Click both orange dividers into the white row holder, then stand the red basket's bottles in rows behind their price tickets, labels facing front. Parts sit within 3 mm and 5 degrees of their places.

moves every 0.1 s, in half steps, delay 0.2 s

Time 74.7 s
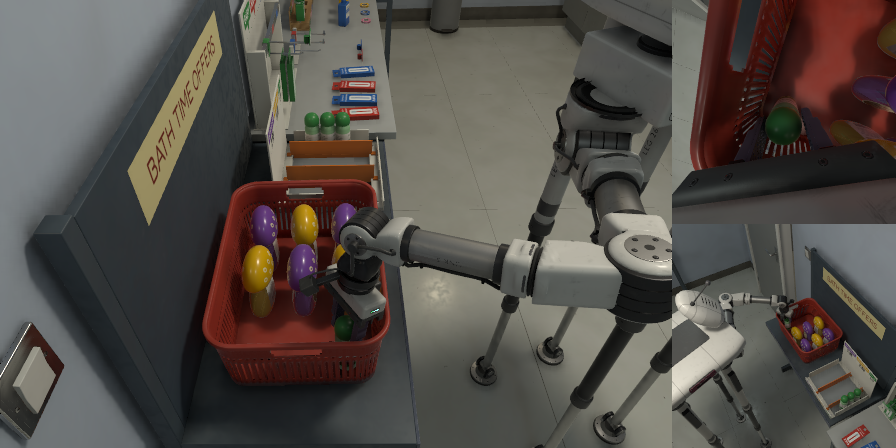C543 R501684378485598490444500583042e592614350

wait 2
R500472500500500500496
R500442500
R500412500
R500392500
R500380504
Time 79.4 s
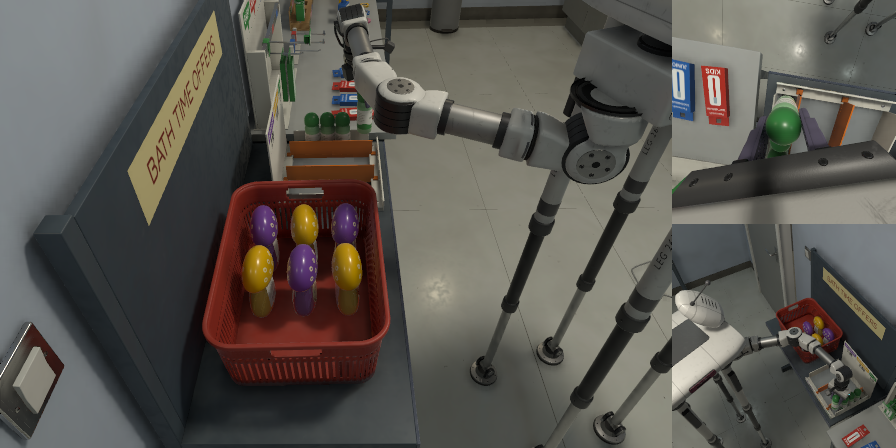C543 R517668556516598507538500407041e529619466

R487558501
R487550501
R489538500
R493528498
hold
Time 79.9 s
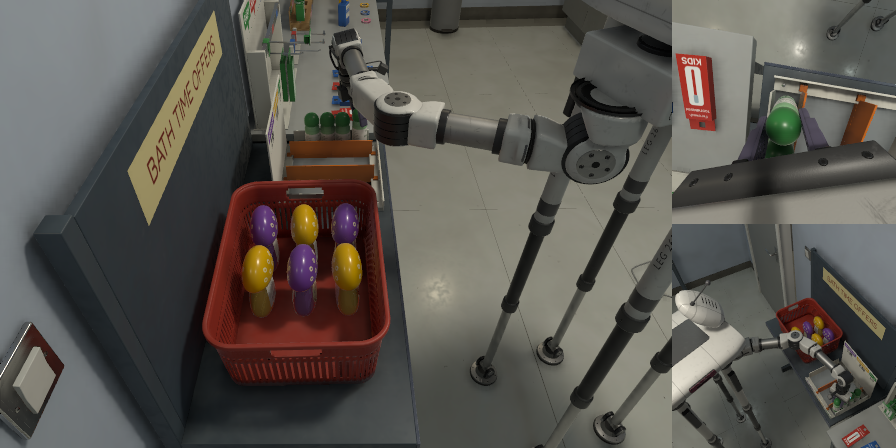C543 R513683556517598506538500407041e529626466

R500504500
hold
hold
R500502500500500500512
hold
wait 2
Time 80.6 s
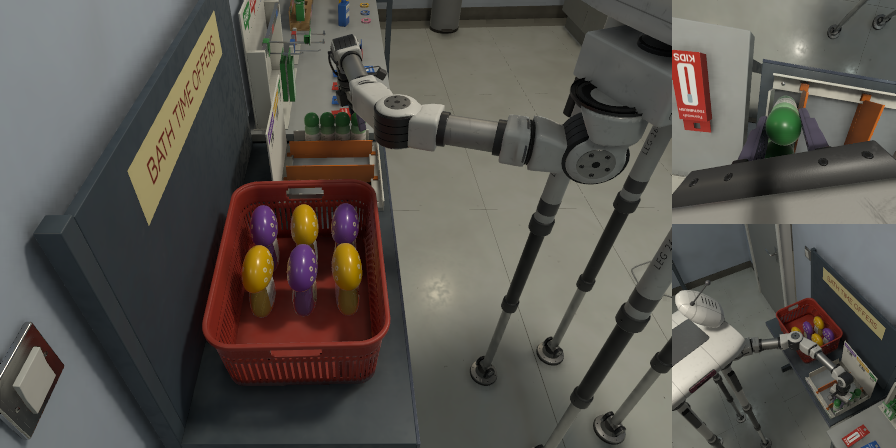C543 R513685556516598507538500407041e529628466

hold
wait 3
R500476500
R500448500
R500420500
R499406496500498500500
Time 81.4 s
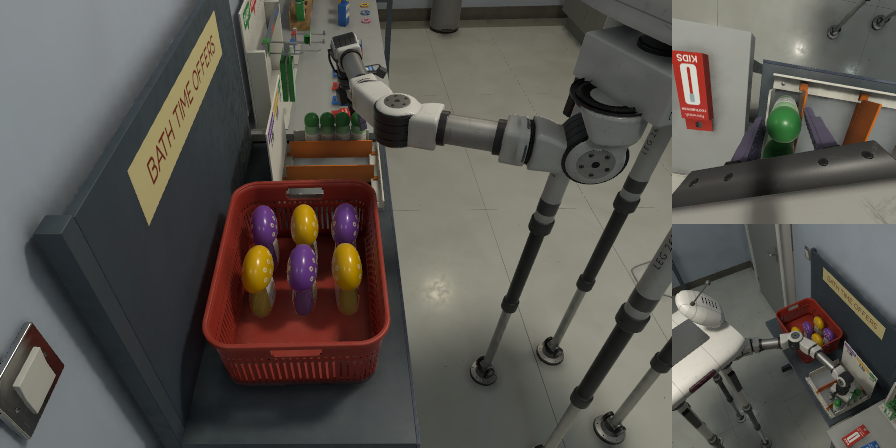C543 R513682556516598507538500407053e529627466

R493408475500494500500
R486422447500488500500
R481454415500482500500
R477484395500476500500
R473500384500474500500e483510382
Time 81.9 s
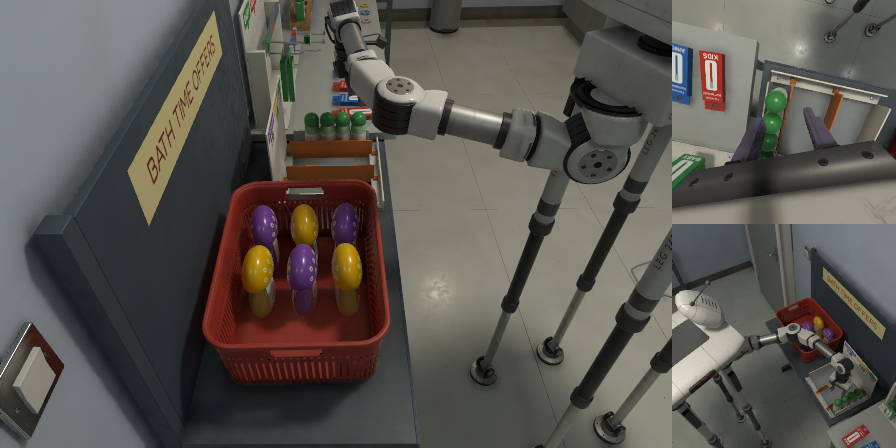C543 R511660549515598508543501410053e528616461

R473500384500474500500
R474500386502474499500
R474500386502474499500
R474500386500476500500
R471500385500476500500
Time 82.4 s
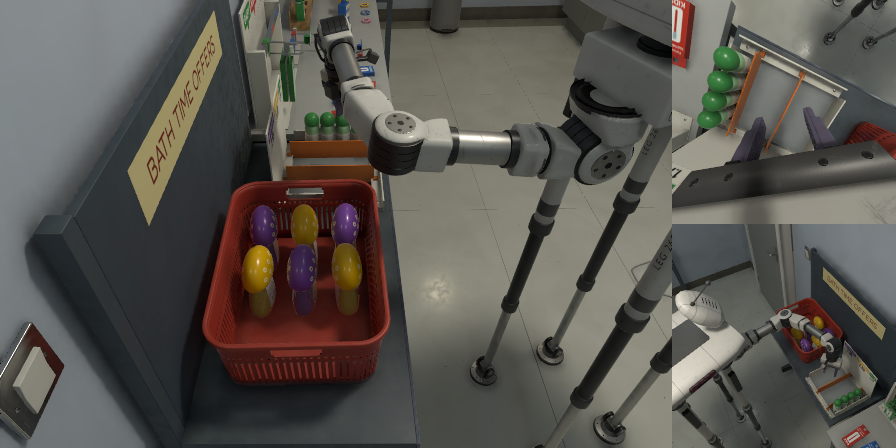C543 R504659518512598513564502423053e525617430

R474500386502474499500
R474500386501474497500
R474500386501476497500
R474502386501476497500
R474500386502474499500
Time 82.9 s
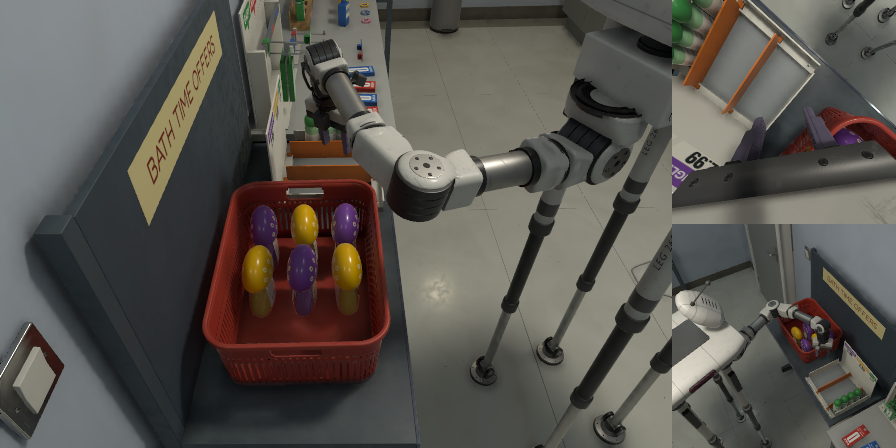C543 R497659487509598517580503440053e531618402

R474500386502474499500
R473500384501474497500
R471504385501476497500
R472506387503476497500
R474510386503474497500e547518450
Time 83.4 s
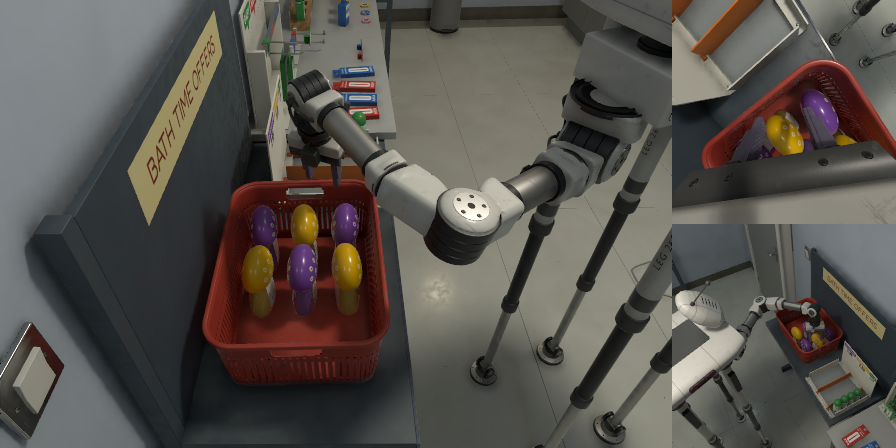C543 R490659456506598521592503461053e544620380

R474512386504474499500e545522455
R474514388502476499500
R475518394501476497500
R477520402503478497500
R482516424503484497500
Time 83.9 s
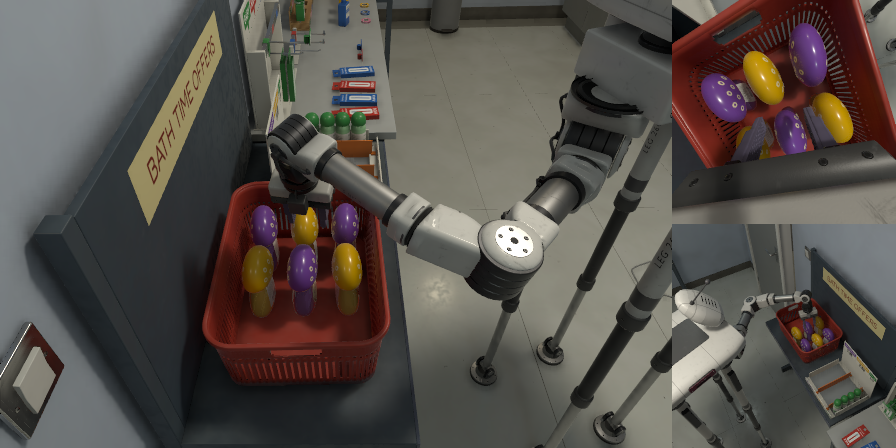C543 R483662426503597525599502483053e556624367

R488510447501490497500
R494504472500494500500
hold
hold
hold
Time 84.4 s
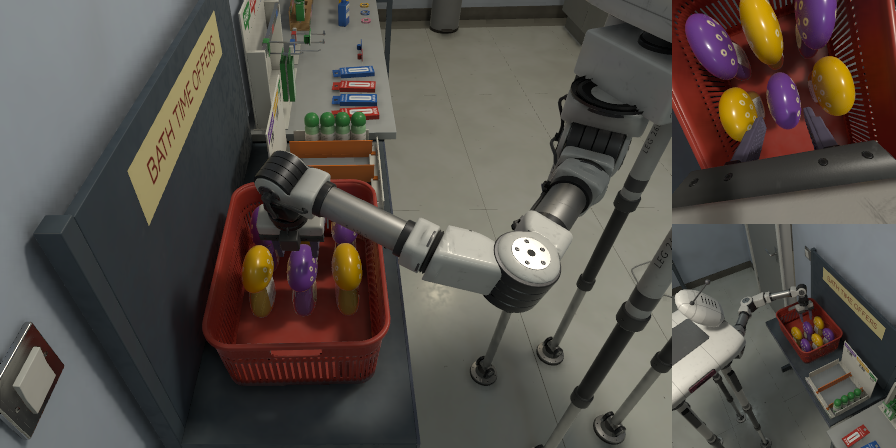C543 R480665411502596527600500494053e561626363

R500518506498500501519
R500538511
R501550513
R501552515
R503552514
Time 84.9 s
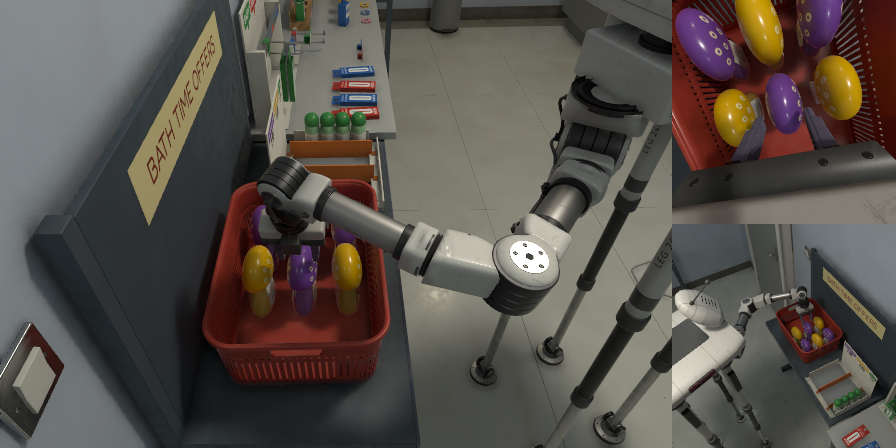C543 R480669412501596526600500494053e561628363

R501548513
R500540511
R499530509
R502516506
hold
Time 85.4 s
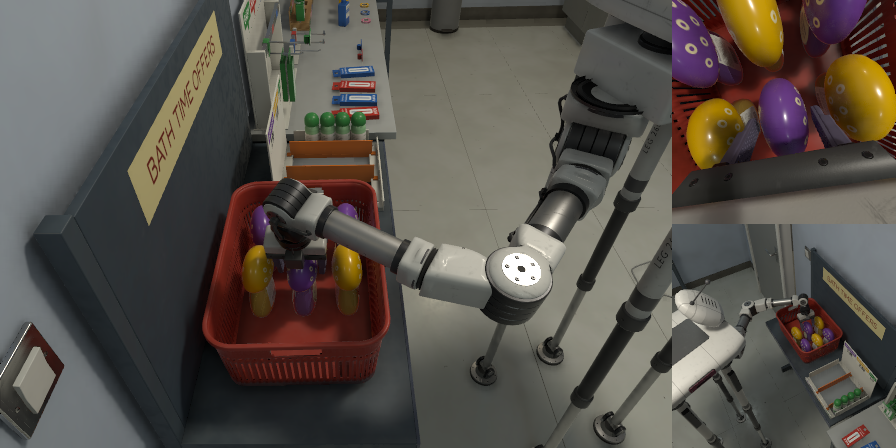C543 R480683415501596526600500494072e561634364

hold
R499500498
R499500498500500500485
R500500500
hold
hold
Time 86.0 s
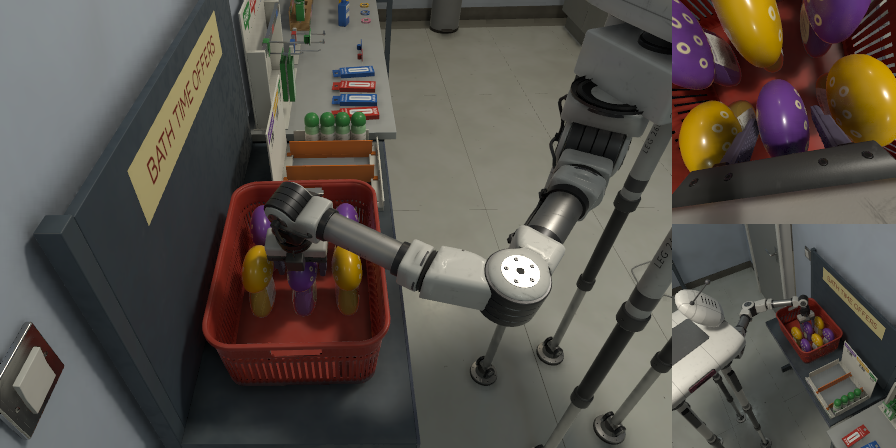C543 R480684416501596526600500494072e561635364

hold
hold
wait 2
R500476500500500500494
R500448500
R500418500
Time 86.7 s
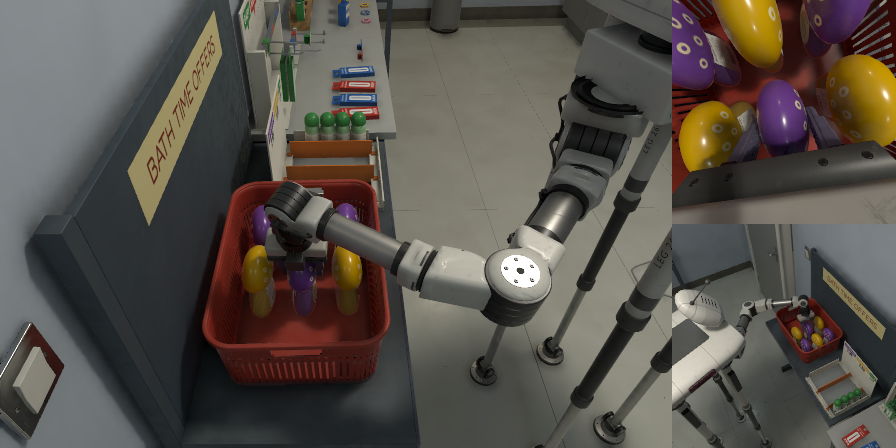C543 R480684416501596526600500494060e561635364

R500398500
R499386503
R500384506500500500504
R500390522
R500400545
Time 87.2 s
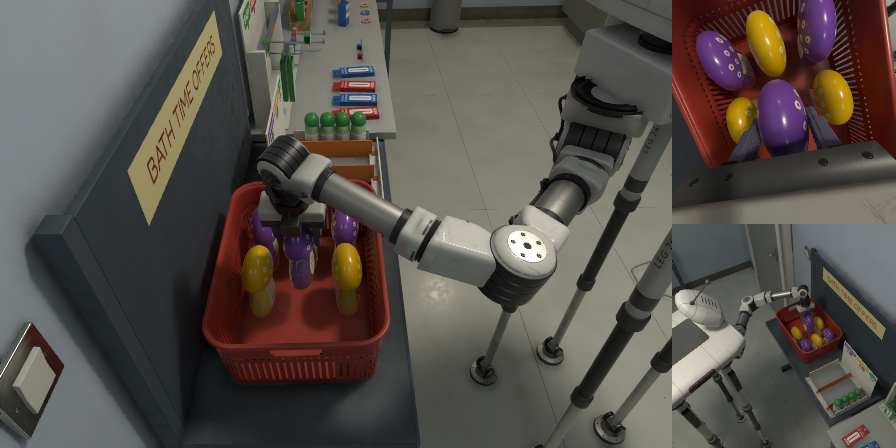C543 R480660416501596526600500494059e560624365

R500426573
R502452595500498500500
R502478611
R503492614502498499500
R503500614502498499500
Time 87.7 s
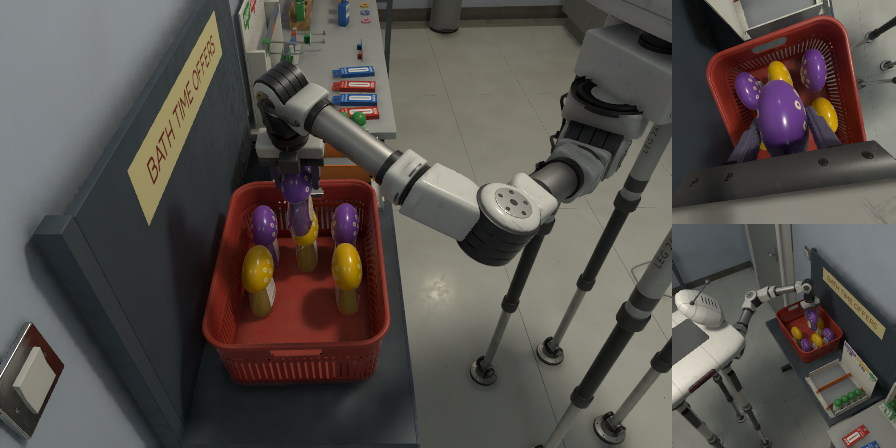C543 R480640433501597526600500495059e553611372

R502500613500498500500
R501498615501496502500
R501498615
R503498614500498500500
R502500613500498500500
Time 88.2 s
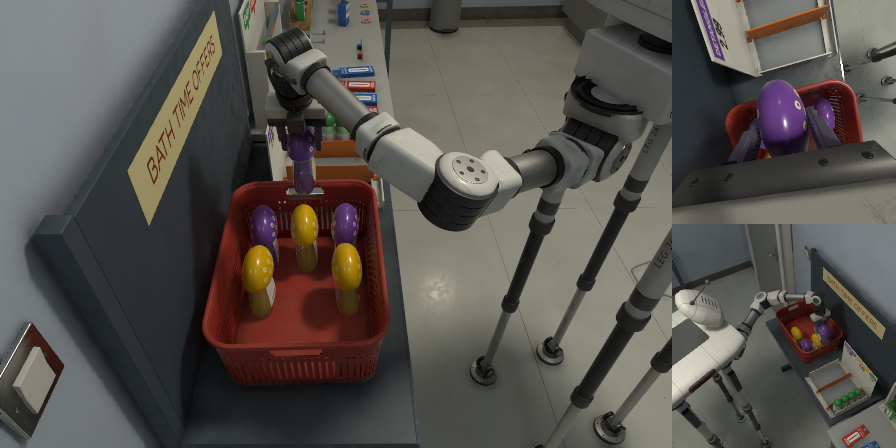C543 R480639461501596526600500497059e541608386

R500504613e462500579
R502514611501498502500
R502538600
R502562583500498500500
R501582553
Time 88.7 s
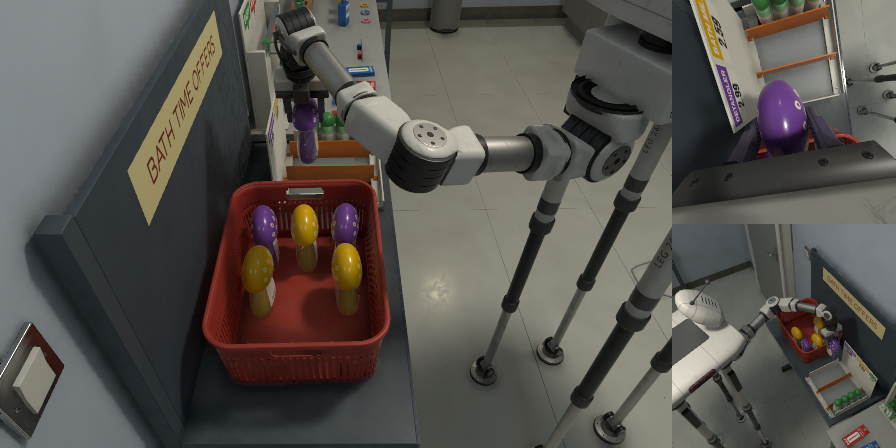C543 R480642495500596526600500499059e531607406

R501588525
R500574506
R500552500
R500526500
R502506499
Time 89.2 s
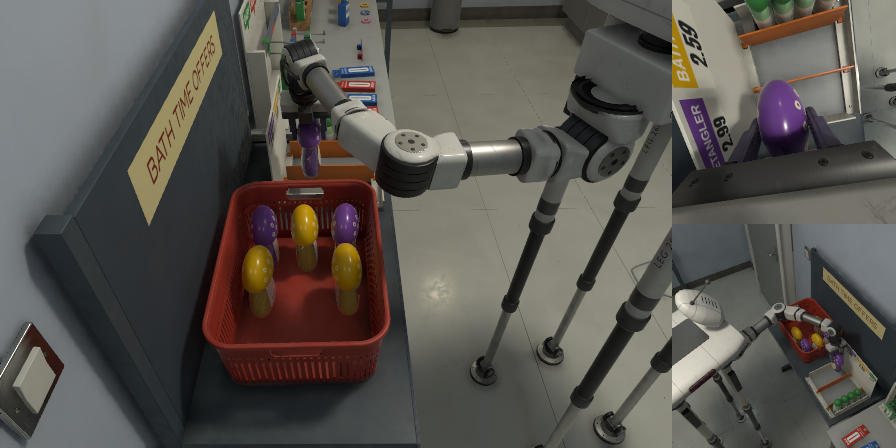C543 R480663505500597526600500500059e527616414

hold
hold
hold
hold
R496516500
R491538499
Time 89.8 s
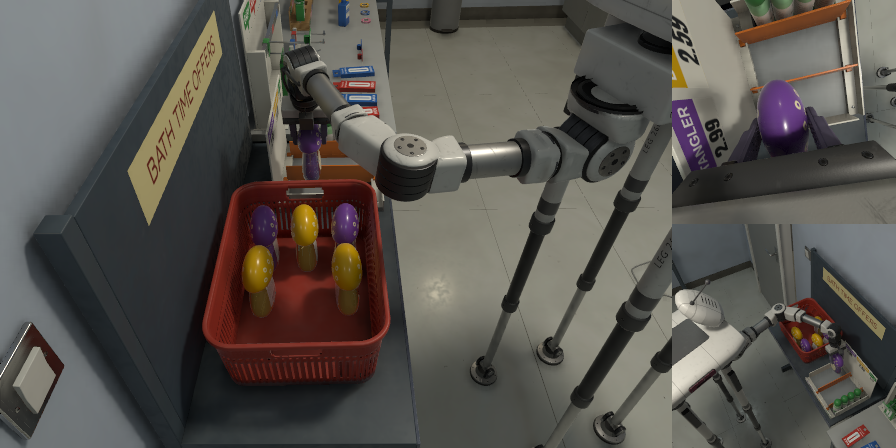C543 R481665505500597526600500500059e527617413

R489556500
R487560501
R487556501
R487550499
R491538499
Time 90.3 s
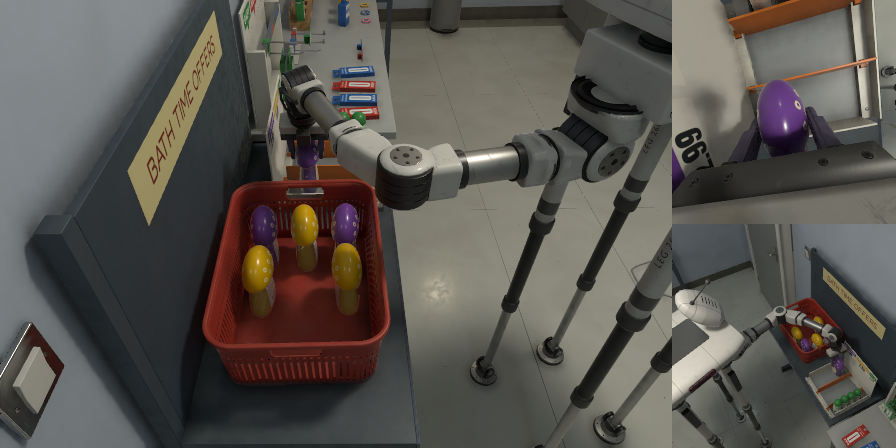C543 R478677505500597526600500500059e527623414

R494526500
R497512499
hold
hold
R500502500500500500510
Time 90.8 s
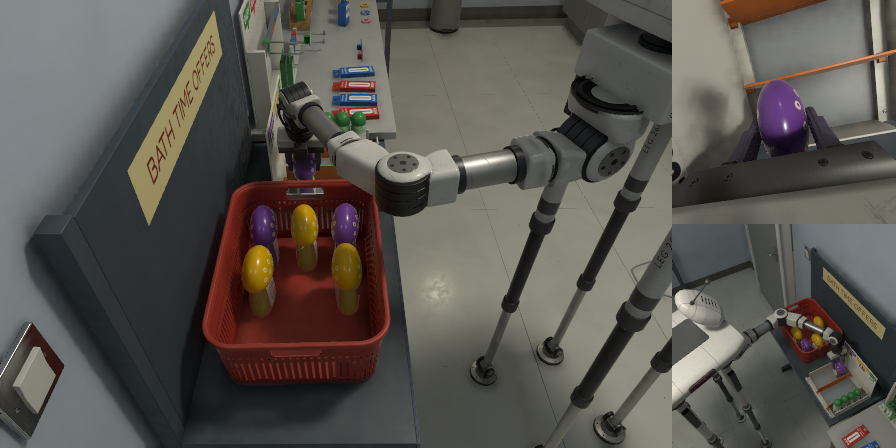C543 R476685505500596526600500500059e527627415

R500502500500500500506
hold
hold
hold
hold
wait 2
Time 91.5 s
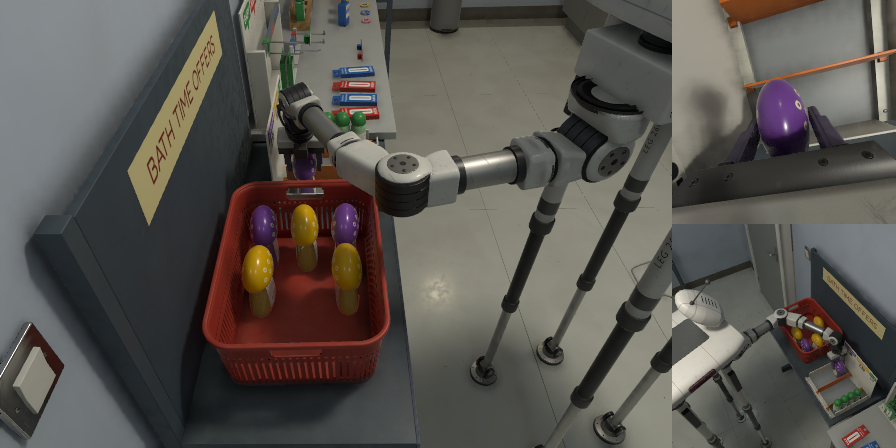C543 R476685505500597526600500500065e527628415

R500476500
R499450498
R501430485496500500500
R501422470491498499500
R503418445485498499500
R504426421478498500500
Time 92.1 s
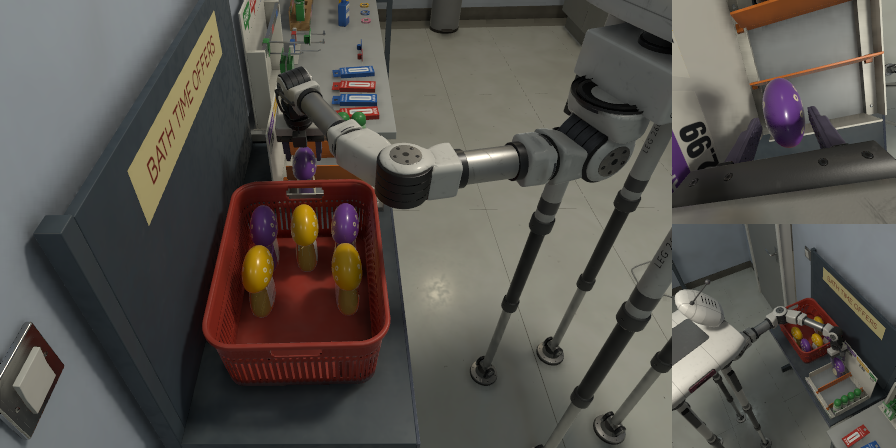C543 R476674503500597524600500500065e527623414

R503448400471498498500
R505472389467498498500
R506492380465498498500
R505506378463496499500
R504516387468496499500
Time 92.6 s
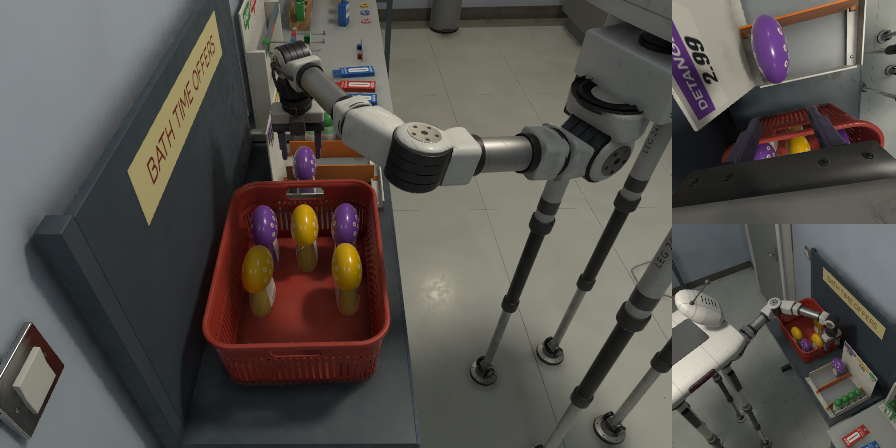C543 R478660479501600501600499502065e530608407

R505524402470498499500
R505526423476498498500
R502520450485498499500
R501512474
hold
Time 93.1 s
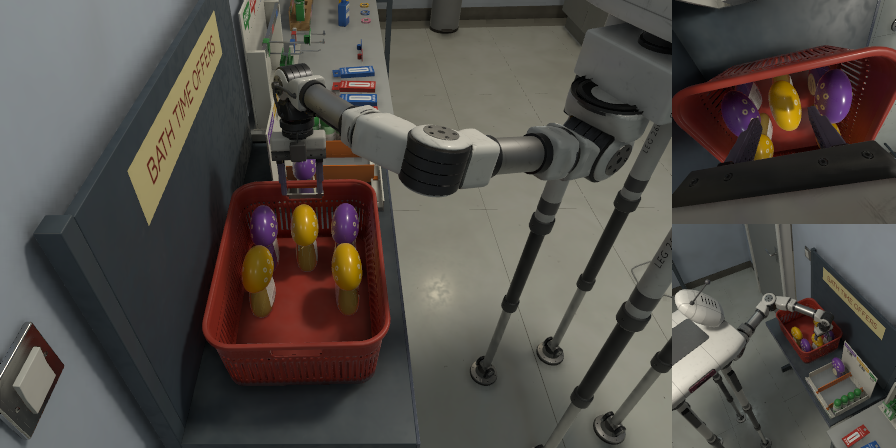C543 R479665453502597475600500505065e535604398

hold
hold
hold
R500516496498498501508
R500536489e499522492
R499548487500498500500e499532487
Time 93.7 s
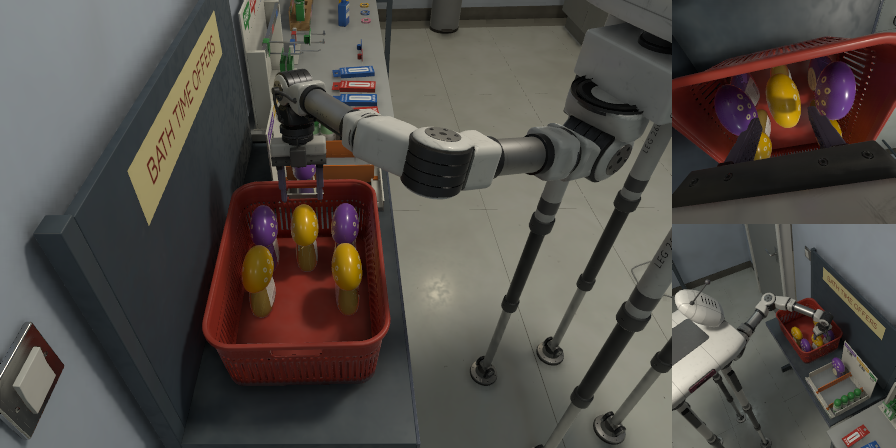C543 R479666451502597474600500505065e536604397

R501552487
R501552485500498500500
R501550485
R500540489
R501530491
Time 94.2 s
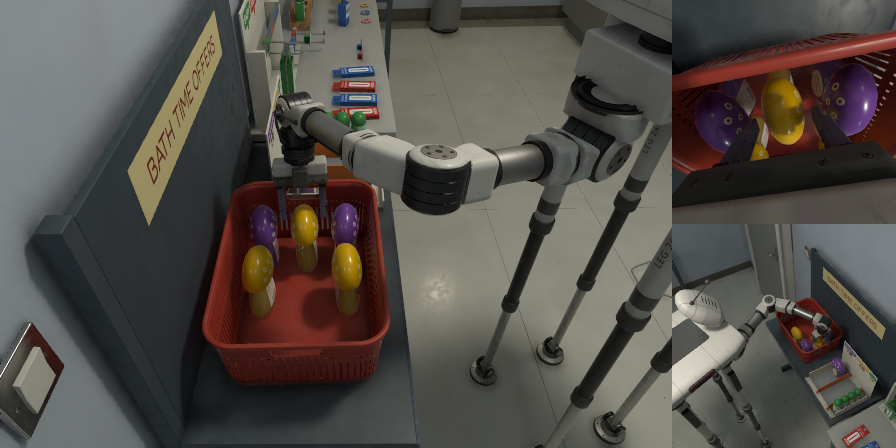C543 R479678448502596473600500507073e535610395

R500516496
hold
hold
hold
R500500500500500500484
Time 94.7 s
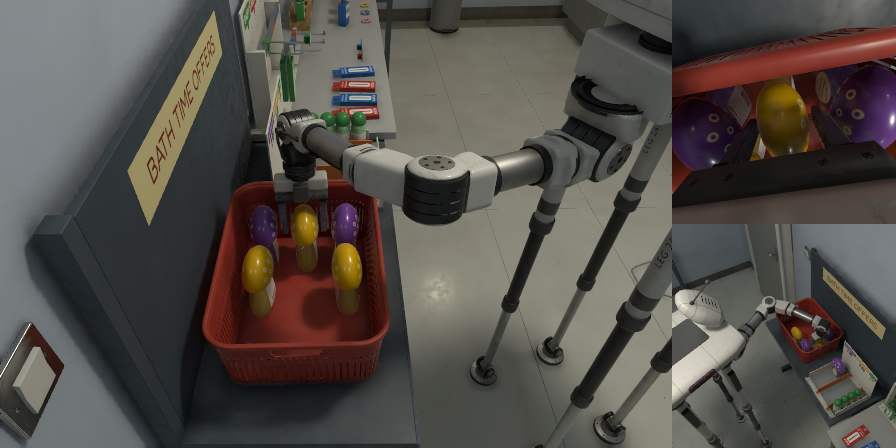C543 R479684446502596473600500507073e535614394

hold
hold
hold
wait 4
R500474500500500500494
R500444500
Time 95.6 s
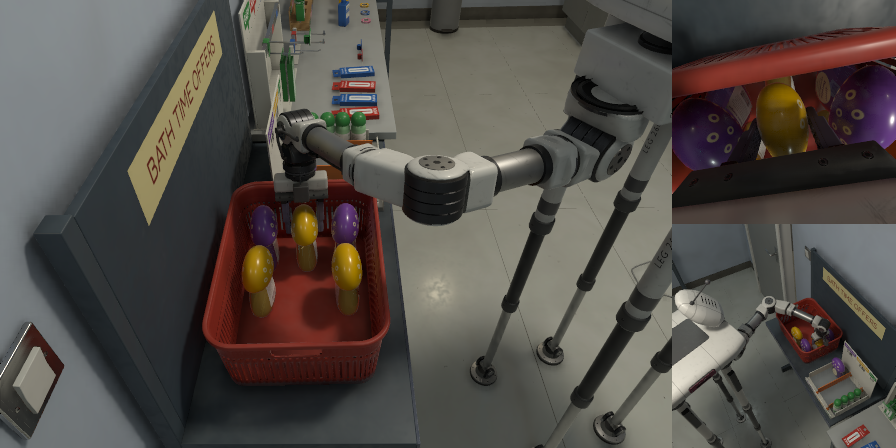C543 R480684446502596473600500507060e536614394

R500412500
R501392502
R500382500
R501380502500498500500
R499382509501492502500
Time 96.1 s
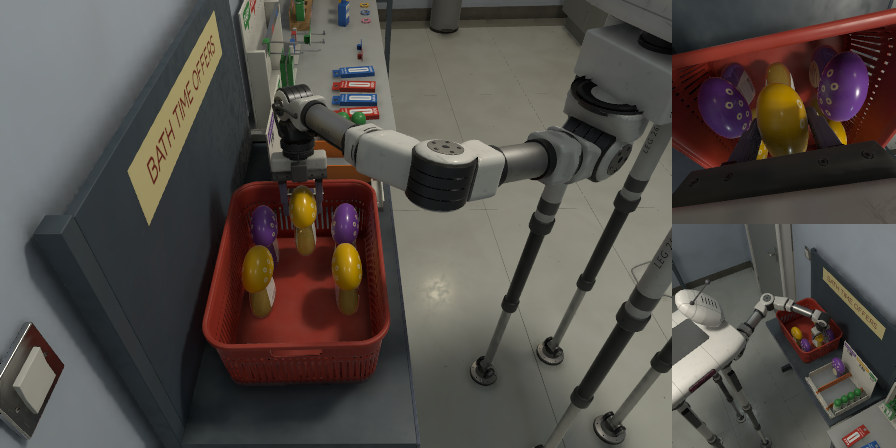C543 R479671446502596474600500507059e537605394

R499386520502482506500
R500404539506464511500
R502426557509446514500
R502456568509436514500
R501480570509434514500
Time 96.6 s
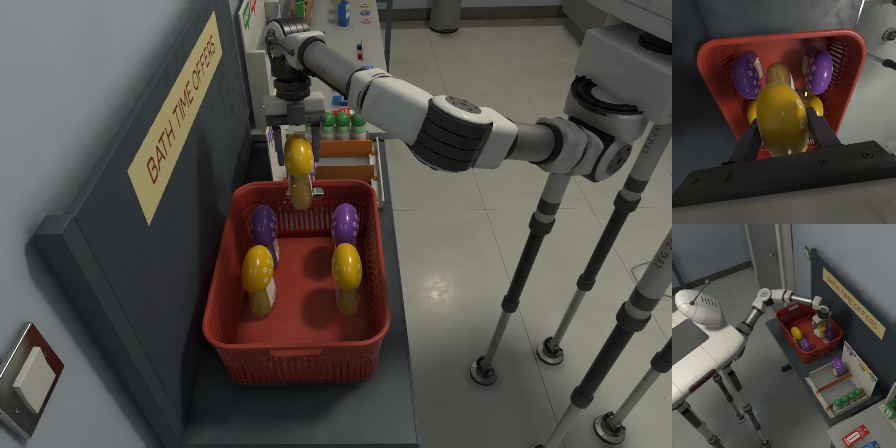C543 R479638450502597476598503522059e539591399

R501494570511432513500
R501500570511430513500
R501500570511430511500
R501498570512430508500
R503498570513430506500
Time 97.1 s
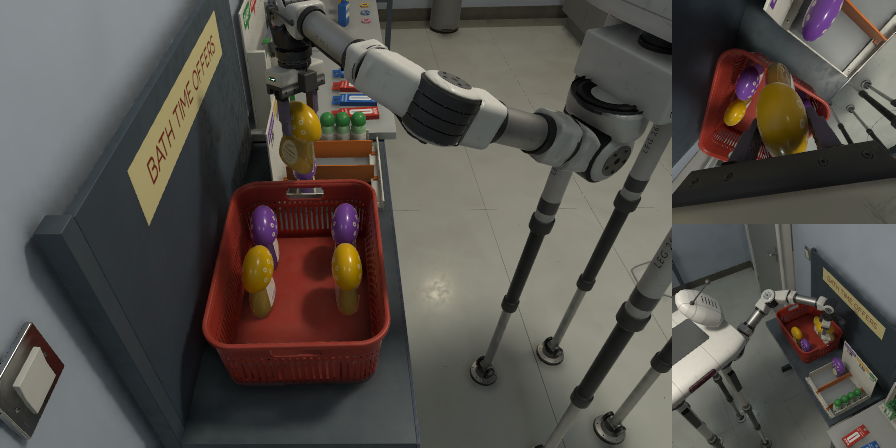C543 R480632469502599487566509575059e536587409

R503500570512430504500
R501498570510430505500
R501498570511430502500
R503498570513430499500e490506536
R503498570512430498500e484522536
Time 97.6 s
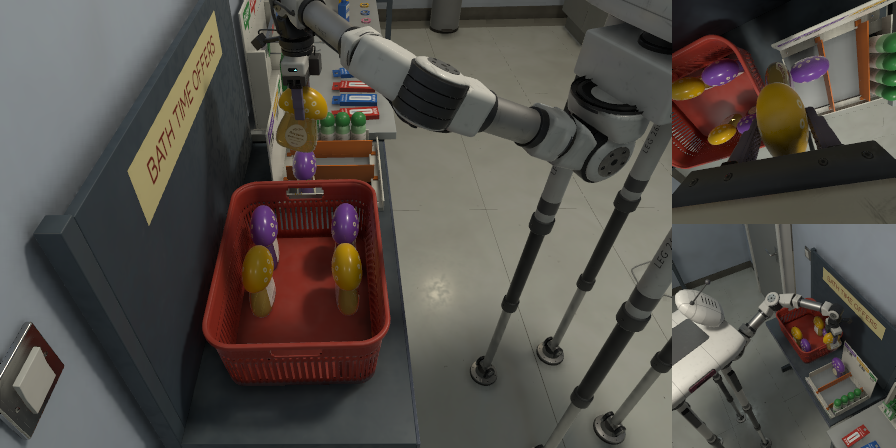C543 R480633487502600498506502600059e534586419

R501498570512430498500e486520535
R501498570511430496500
R503498570511430494500
R504498571512430493500
R501498570512430491500e495512538
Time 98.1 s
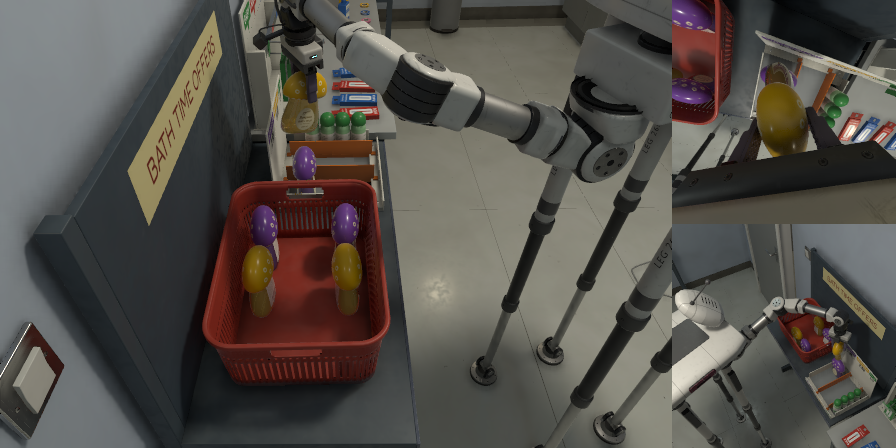C543 R480633504502600509450493586059e531590429

R501502570513430489500e490524540
R501516570512432487500
R502534568512434487500
R504564554510444488500
R502592540507458491500
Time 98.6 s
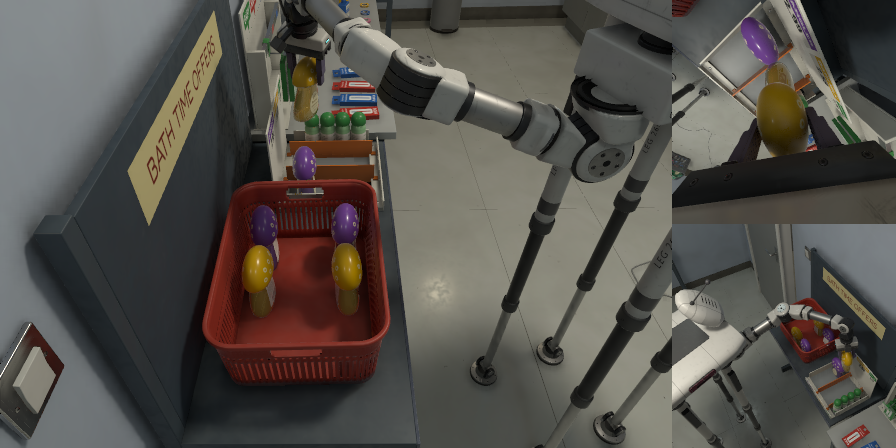C543 R480634525501598521405494532059e529593440

R500606522504478494500
R500602506501492497500e488540496
R502580499e493528492
R502552499e496518495
R499524498
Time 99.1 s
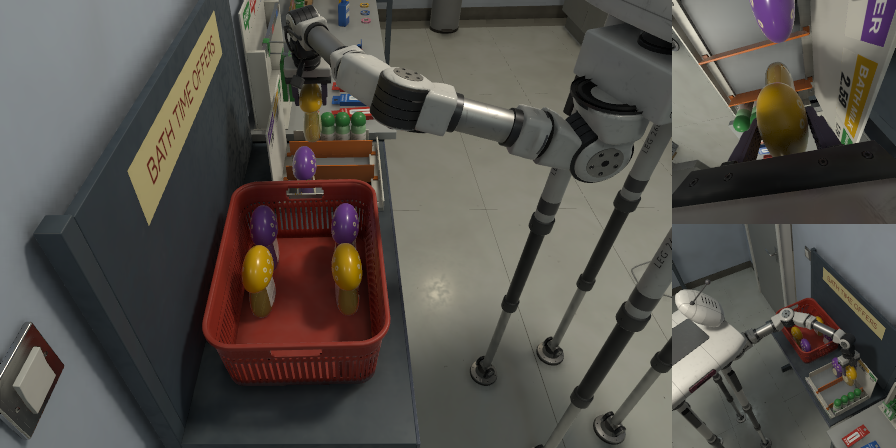C543 R481658535500596527400500500059e527603442

R499506498
hold
hold
hold
R496518500
R493538498
